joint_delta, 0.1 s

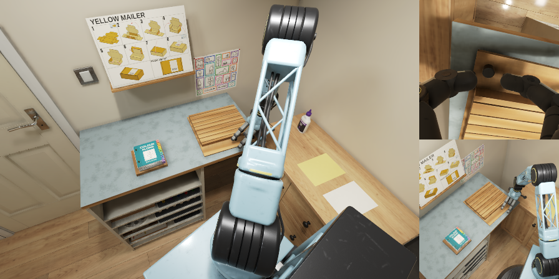R joints 55 49 0 103 9 27 -146, 457 -539 30, 7 1 -100, 12 99 2, 29, tips 0 -27 158, 30 125 156, 0 25 160, -30 124 157. Torso joints 618. Camera 1 154 906, 51 -41 -76, -63 -78 0

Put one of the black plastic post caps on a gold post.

R503513502496499491499499t500500500i500500500m500501500r500500500
